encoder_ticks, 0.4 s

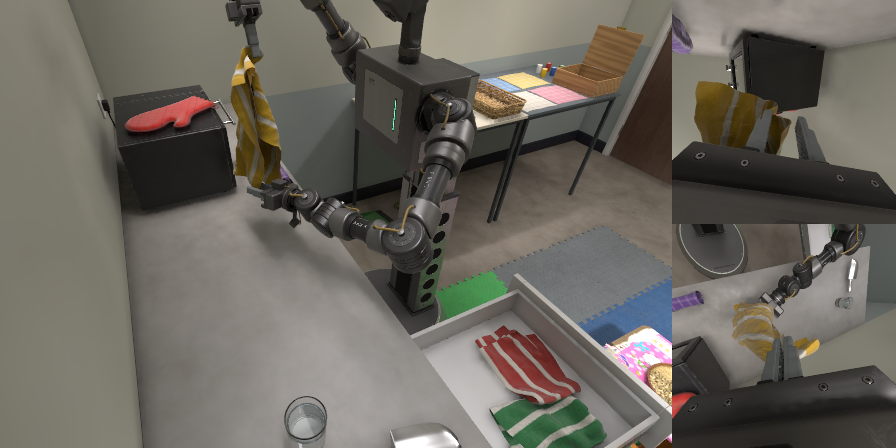R joints 146 2 -115 61 -69 71 -16, 510 -1 1456, 1 40 -91, 1 91 40, 3. L joints 62 40 -88 113 6 -12 53, 560 13 1081, 49 -87 -11, 87 46 19, 33. Torso joints 807. Camera 780 1005 1739, -34 -70 -63, -90 44 0
3713,2065,740,2738,1263,2856,1870,3,2749,2501,1045,3330,2119,1916,2653,33,807

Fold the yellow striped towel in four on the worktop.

3713,2066,741,2739,1263,2855,1870,0,2749,2501,1045,3329,2119,1916,2653,20,807
